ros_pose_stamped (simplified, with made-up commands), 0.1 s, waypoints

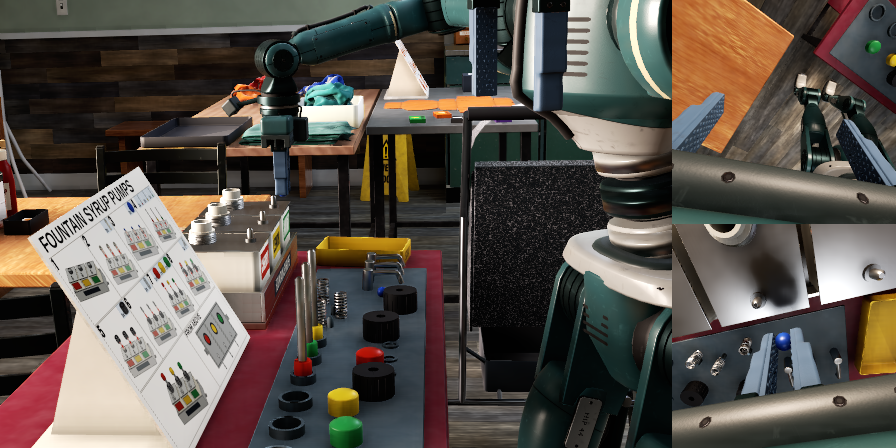R 331 -534 171, 0 0 -100, -35 -94 0, 14. L 321 340 410, 0 0 -100, 0 -100 0, 110. Base. Camera 679 1116 499, -25 -94 -23, -96 26 -3
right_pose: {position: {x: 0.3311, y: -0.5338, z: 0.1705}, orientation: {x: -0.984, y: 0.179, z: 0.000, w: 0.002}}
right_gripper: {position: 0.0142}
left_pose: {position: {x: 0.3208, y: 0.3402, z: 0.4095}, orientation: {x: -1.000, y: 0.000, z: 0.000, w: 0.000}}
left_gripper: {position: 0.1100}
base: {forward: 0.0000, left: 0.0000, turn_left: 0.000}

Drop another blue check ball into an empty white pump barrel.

right_pose: {position: {x: 0.4017, y: -0.5441, z: 0.1835}, orientation: {x: -0.985, y: 0.173, z: 0.001, w: 0.004}}
right_gripper: {position: 0.0002}
left_pose: {position: {x: 0.3214, y: 0.3406, z: 0.4097}, orientation: {x: -1.000, y: 0.000, z: 0.000, w: 0.000}}
base: {forward: 0.0003, left: 0.0002, turn_left: 0.000}
